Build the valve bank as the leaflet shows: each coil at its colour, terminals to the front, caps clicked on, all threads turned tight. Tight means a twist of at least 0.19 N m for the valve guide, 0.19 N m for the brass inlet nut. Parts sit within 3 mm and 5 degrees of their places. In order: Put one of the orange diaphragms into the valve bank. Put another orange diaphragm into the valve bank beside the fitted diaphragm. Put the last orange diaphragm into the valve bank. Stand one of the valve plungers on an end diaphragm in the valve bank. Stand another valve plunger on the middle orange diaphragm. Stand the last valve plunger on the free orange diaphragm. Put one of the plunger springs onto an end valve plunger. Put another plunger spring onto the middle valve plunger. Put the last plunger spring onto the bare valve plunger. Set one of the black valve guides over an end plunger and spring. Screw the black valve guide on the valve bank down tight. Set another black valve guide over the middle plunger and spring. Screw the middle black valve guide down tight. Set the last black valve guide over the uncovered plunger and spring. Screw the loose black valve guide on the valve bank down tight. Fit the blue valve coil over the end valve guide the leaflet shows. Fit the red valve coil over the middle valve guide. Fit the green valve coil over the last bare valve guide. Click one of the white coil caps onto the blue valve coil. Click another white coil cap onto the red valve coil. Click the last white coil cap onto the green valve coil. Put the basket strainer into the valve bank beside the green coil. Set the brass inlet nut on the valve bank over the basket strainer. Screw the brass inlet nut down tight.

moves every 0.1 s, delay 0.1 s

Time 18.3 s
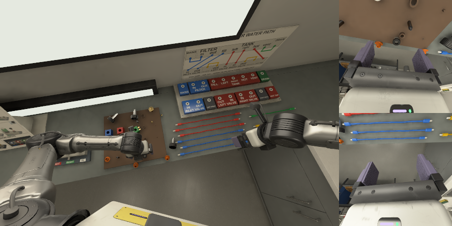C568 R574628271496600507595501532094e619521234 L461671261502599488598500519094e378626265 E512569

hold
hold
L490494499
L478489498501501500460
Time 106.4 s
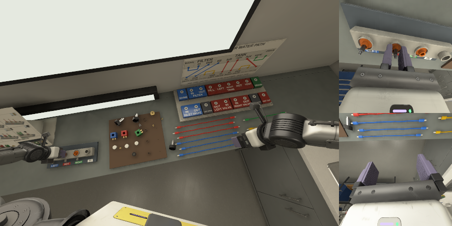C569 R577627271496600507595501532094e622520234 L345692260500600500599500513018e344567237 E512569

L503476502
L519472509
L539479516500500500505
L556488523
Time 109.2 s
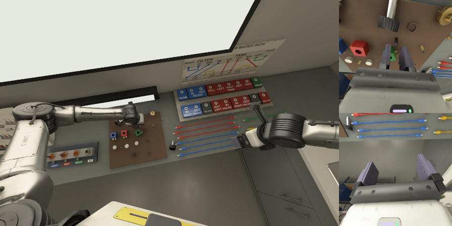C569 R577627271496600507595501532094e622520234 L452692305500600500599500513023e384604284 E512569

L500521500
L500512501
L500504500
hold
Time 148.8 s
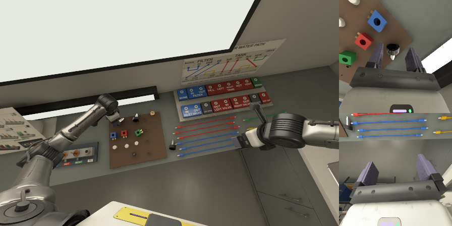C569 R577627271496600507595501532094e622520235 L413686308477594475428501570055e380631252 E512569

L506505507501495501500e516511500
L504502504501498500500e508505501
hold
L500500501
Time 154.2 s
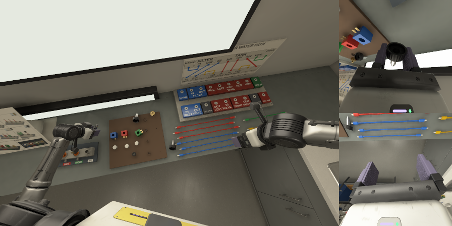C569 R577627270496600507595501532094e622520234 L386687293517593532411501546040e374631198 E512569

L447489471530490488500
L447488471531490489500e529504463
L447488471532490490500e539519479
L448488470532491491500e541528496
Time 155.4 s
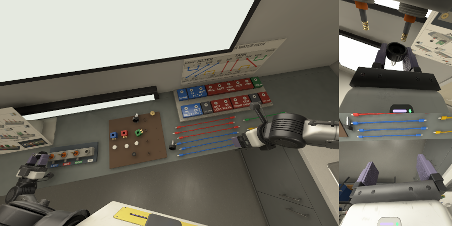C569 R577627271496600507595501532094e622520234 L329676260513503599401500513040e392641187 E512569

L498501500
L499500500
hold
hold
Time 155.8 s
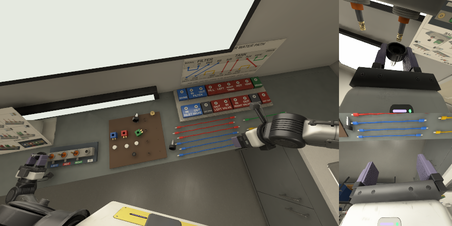C569 R577627271496600507595501532094e622520234 L327677260513501599401500514040e391641189 E512569

L501505500
L501511500499500500500
L501514501
L500513501
L500512500
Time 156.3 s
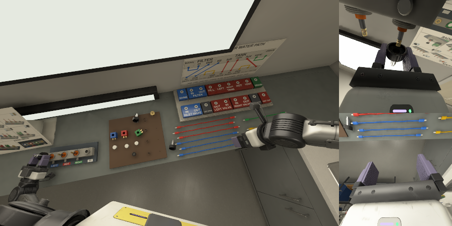C569 R577627271496600507595501532094e622520234 L328680260514502599401500514040e390641191 E512569

L500511500
L500508500
L500504501
L500502500
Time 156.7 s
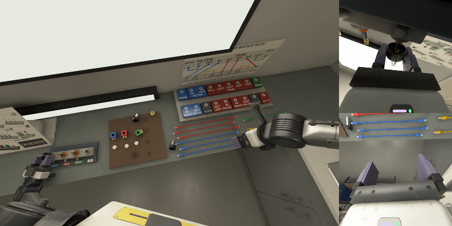C569 R577627271496600507595501532094e622520234 L328685260513502599401500513040e389642194 E512569

L500502500500501500500
L500502500500507500500
L501502500500514500500
L501501500500518500500
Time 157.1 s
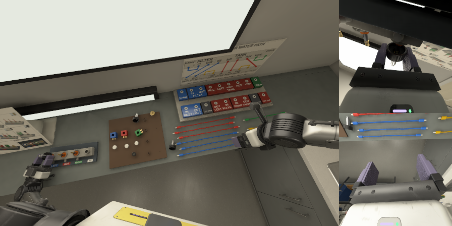C569 R577627271496600507595501532094e622520234 L328686260515502599401500515040e387641196 E512569

L501501500500516500500
L500501500499504500500
L499501501499491500500
L501502498500483500500
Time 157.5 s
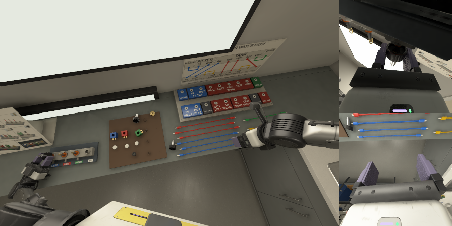C569 R576627271496600507595501532094e622520234 L328686260534502594406500534040e376635206 E512569

L500500499501482500500
L498499500500488500500
L499499499500495500500
L499499500
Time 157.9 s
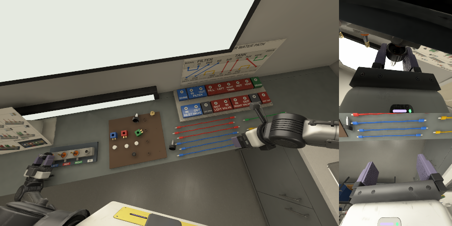C569 R577627271496600507595501532094e622520234 L328686260514503599401500514040e388642196 E512569

hold
L500501500
L500502500
L500504500
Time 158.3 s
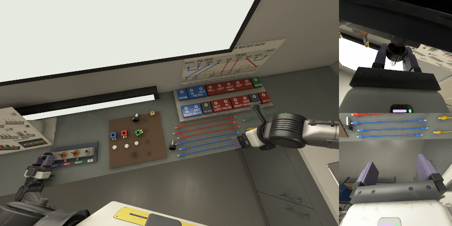C569 R577627271496600507595501532094e622520234 L328686260513502599401500513040e388642196 E512569

L500505500
L500505501
L500505501
L500506500
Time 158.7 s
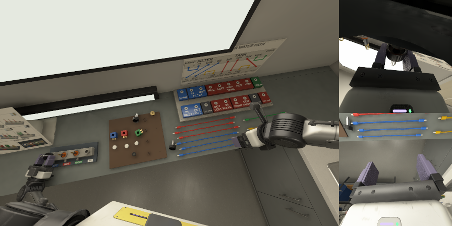C569 R577627271496600507595501532094e622520234 L328688260513502599401500513040e387642197 E512569

L500506499
L500506500
hold
L500499500
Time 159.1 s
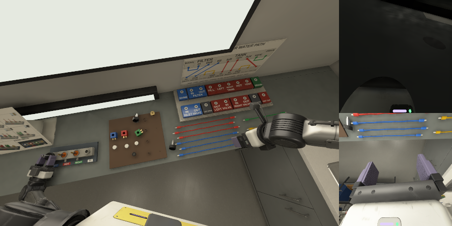C569 R577627271496600507595501532094e622520234 L327690260513502599401499513040e386641200 E512569

hold
hold
hold
hold
hold
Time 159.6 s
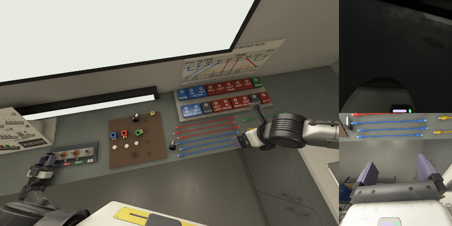C569 R577627271496600507595501532094e622520234 L327690260513502599401500513040e386641199 E512569

L501500501500500500516
hold
hold
hold
hold
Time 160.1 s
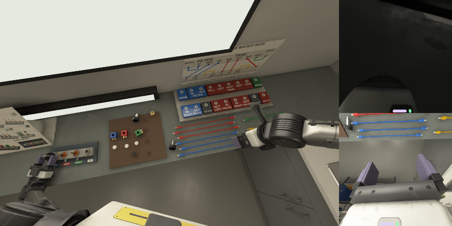C569 R577627271496600507595501532094e622520234 L328690260513502599401500513055e386641199 E512569

hold
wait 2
L499491500497500500500
L499482500493500501500
L500481499484500502500
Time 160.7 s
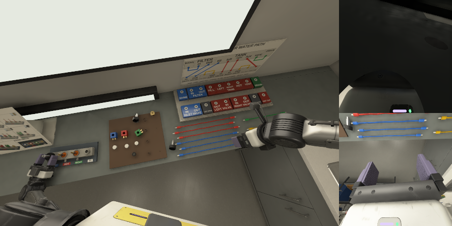C569 R577627271496600507595501532094e622520234 L328689260513504599401500513056e387642198 E512569

L501486499476500503500
L500491500471500504500
L500495500470500504500
L500500500470500504500
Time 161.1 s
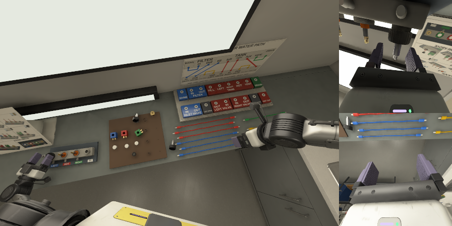C569 R577627271496600507595501532094e622520234 L328683260513534593401500514056e389636181 E512569

L500503500470500504500
L499504499470500504500
L499503499470500503500
L500503499470500503500e468469509
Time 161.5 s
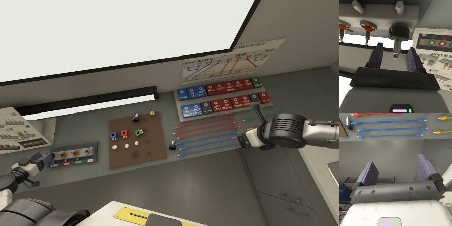C569 R577627271496600507595501532094e622520234 L328684260509571570401499514056e376621173 E512569

L500503499470500503500e481488516
L501504498470499504500e490503521
L499502497470499504500e492507524
L499501496471500504500
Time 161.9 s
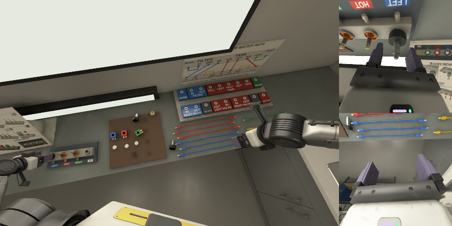C569 R577627271496600507595501532094e622520235 L328685259505594534401500514056e367614179 E512569

L498500496474500503500e486498526
L498500497484500502500e492500517
hold
L501501498499500500500
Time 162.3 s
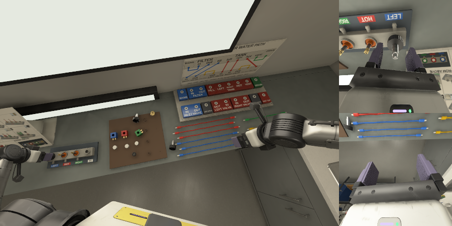C569 R577627271496600507595501532094e622520234 L327685258500600501401500513056e362614188 E512569

L500500499
L500501500
L500510500
L500519499500500500492
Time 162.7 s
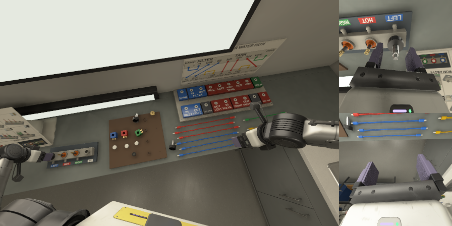C569 R577627271496600507595501532094e622520234 L327685258500600500401500513056e362614188 E512569

L501521499
L501517500
L500509500
L499503500
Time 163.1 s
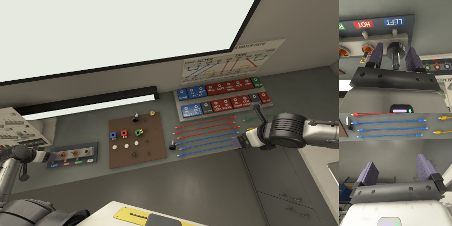C569 R577627271496600507595501532094e622520234 L327693257500600500401500513056e364617190 E512569

L499500500
L500500500500500500487
hold
hold
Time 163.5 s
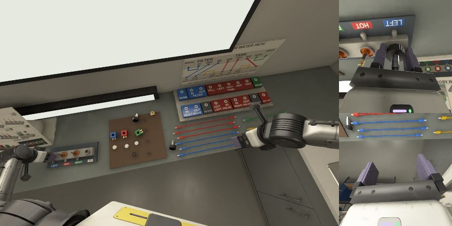C569 R577627271496600507595501532094e622520234 L327694257500600500401500513041e364618191 E512569

hold
L500500500500512500492
L500500500500533500500
L500500500500549500500e486481502
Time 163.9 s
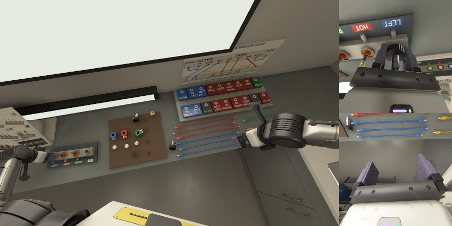C569 R577627271496600507595501532094e622520234 L327694257500600500403500525040e364617191 E512569

L501500500500554500500
L501500500500555500500
L501500500500555500500
L501500500500555500500
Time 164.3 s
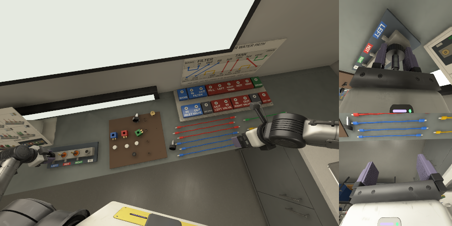C569 R577627271496600507595501532094e622520234 L327694258500600500439500579040e359610192 E512569

L501500500500555500500e489481506
L501500499500556500500
L502500499500555500500
L502500499500555500500e496494502
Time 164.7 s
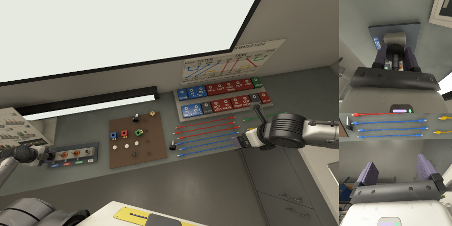C569 R577627271496600507595501532094e622520234 L327694258500600500523500597040e354604195 E512569

L502500499500555500500
L501500498500556500500e499498500
L501500498499556500500e501501498
L501500498499555500500
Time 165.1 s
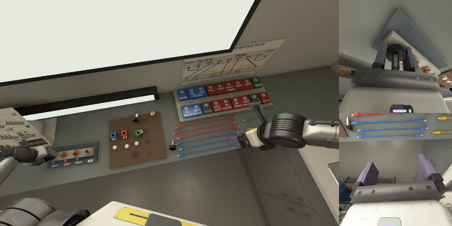C569 R577627271496600507595501532094e622520234 L327694258500600501585500553040e353601196 E512569

L501500498499555500500e501501499
L501500498499555500500
L501500498499555500500e501501499
L500500498499555500500e500500499
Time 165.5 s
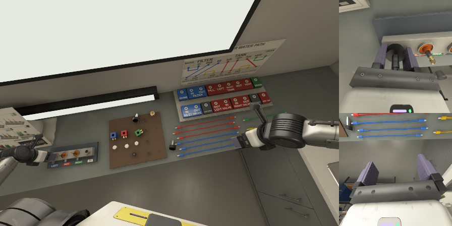C569 R577627271496600507595501532094e622520234 L327694258500600501599500487040e353601196 E512569

L500500498500555500500e500500499
L500500498500555500500e500500499
L500500498500555500500
L499500498500555501500e501501499
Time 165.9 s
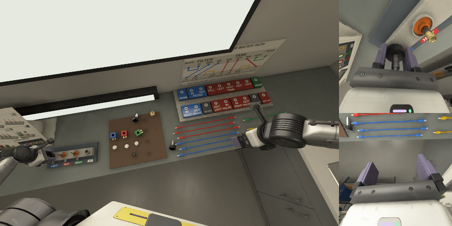C569 R577627271496600507595501532094e622520234 L328694258501600500553500415040e353601196 E512569

L499500498500556501500
L499500499500555501500e502503498
L499500499500555500500e501501498
L499500499500555500500
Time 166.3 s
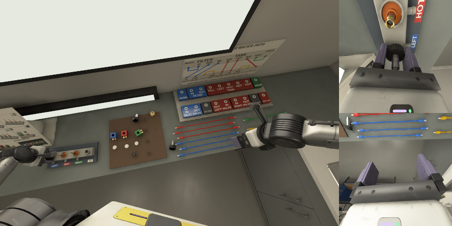C569 R577627271496600507595501532094e622520235 L328694258500600500477500403040e352601196 E512569

L499500499500555500500
L499500499500544500500
L499500500500523500500
hold
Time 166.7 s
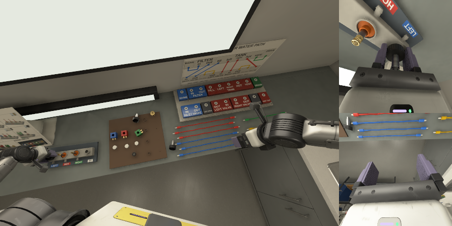C569 R577627271496600507595501532094e622520234 L327694257500600500421500438040e351598198 E512569

hold
hold
L500500500500500500510
L500500500500500500508
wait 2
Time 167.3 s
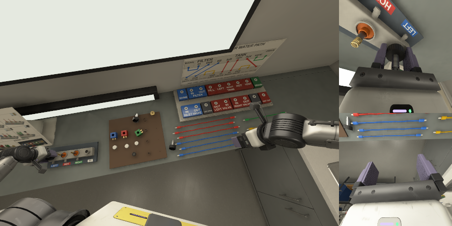C569 R577627271496600507595501532094e622520234 L327694257500600500420500440046e351597198 E512569

hold
hold
L500500500500488500500
L500500500500468500500
L500500500500453500500
